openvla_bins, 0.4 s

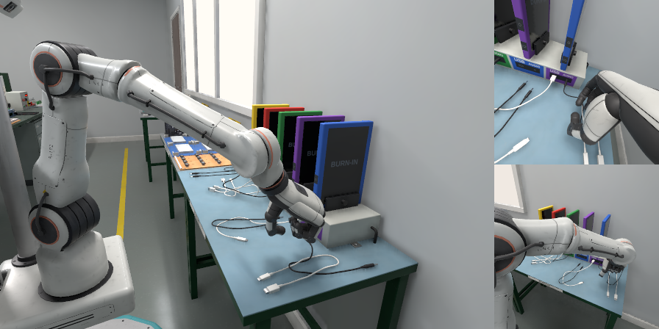R 106 182 717, -13 84 53, 98 1 21, 8, tips 24 46 155, 25 88 157, 9 62 105, -14 57 94, -31 56 84. Base. Camera 452, 2 -95 -30

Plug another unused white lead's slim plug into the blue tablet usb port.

125 132 119 129 75 108 15 128 128 128 128 128 128 128 128 128 128 128 128 128 128 128 128 128 128
